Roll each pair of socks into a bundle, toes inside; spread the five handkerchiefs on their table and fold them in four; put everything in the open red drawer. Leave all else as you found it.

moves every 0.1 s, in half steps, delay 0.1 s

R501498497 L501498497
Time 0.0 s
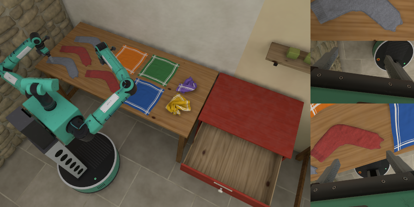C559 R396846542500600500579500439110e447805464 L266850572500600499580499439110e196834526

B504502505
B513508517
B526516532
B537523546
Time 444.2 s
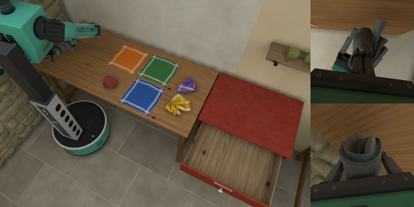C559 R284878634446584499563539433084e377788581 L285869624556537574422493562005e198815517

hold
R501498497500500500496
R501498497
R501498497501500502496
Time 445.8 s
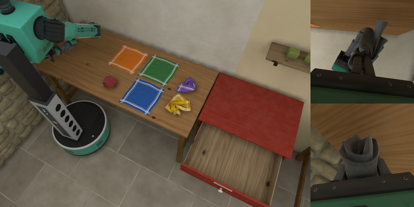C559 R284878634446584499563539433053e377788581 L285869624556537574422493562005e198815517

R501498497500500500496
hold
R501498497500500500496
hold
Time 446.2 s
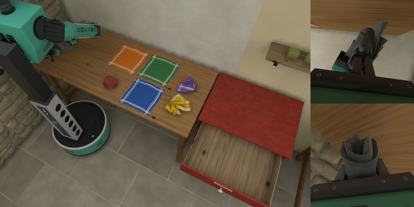C559 R284878634446584499563539433045e377788581 L285869624556537574422493562005e199815517

R502498499500500500496
hold
hold
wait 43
R499498498500500500496
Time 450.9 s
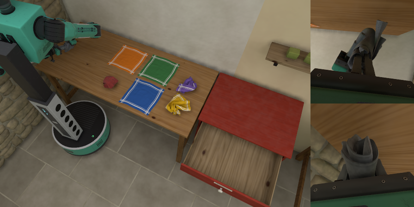C559 R284878634446584499563539433041e377788581 L285869624556537574422493562005e199815517

hold
R501498497500500500496
hold
R501498497500500500496
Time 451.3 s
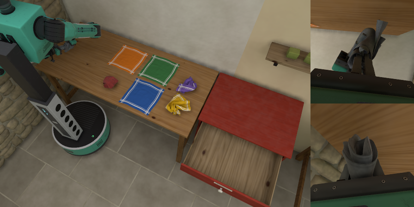C559 R284878634446584499563539433035e377788581 L285869624556537574422493562005e199815517

hold
R499498498500500500496
hold
hold
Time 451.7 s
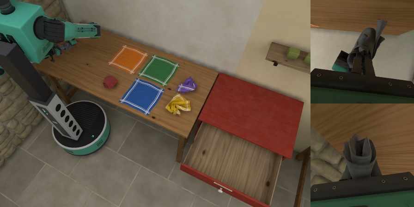C559 R284878634446584498563539433028e376788581 L285869624556537574422493562005e199815517

R501498497503500501496
hold
R501498497500500500496
hold
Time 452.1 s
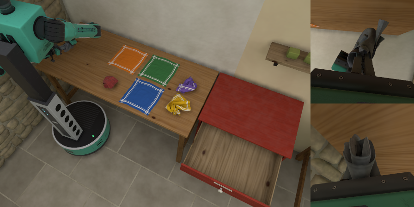C559 R284878634446584499563540433022e377789581 L285869624556537574422493562005e199815517

R499496498500500500496
hold
R501498497500500500496
hold
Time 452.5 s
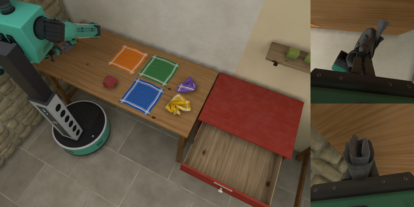C559 R284878634446584499563539433021e377788581 L285869624556537574422493562005e199815517

hold
hold
R500498500500500500496
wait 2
R501496497 L501498497500502500510
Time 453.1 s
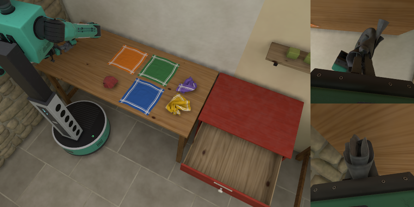C559 R284878634446584499563539433019e376789581 L285869624556537574422493562005e199815517

L501498497500502500503
R501498497500500500506
L501498497500500500506
R499498498
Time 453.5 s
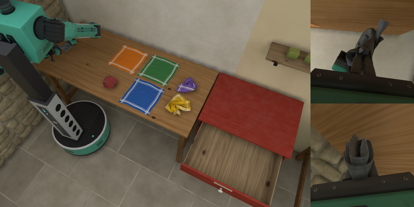C559 R284877634446584499563539433018e377788581 L285869624556537574422493563006e198815518

hold
hold
L498498496496496493500
L496496493489492483500
